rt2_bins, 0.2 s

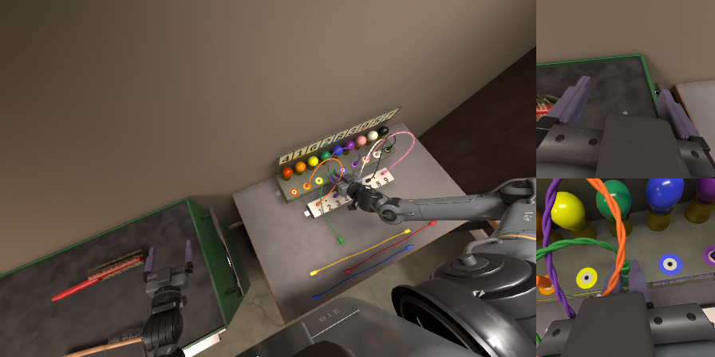R 382 -430 97, 79 -1 -62, -1 -100 0, 13. L 351 246 250, 91 -12 -40, -21 -96 -18, 94. Base. Head -25 68. Camera 211 -24 888, 33 -16 -93, -42 -91 0

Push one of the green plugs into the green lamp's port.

0 128 128 128 128 127 128 185 128 128 128 128 128 128 0 128 128 128 128 128
